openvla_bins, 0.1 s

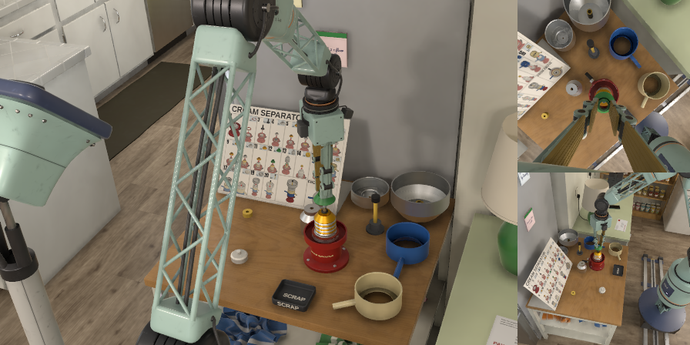R 174 37 1772, 8 84 54, 24 51 -83, 29. Base. Camera 1992, -8 -84 -54

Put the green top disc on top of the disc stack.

128 134 132 128 128 128 33 128 128 128
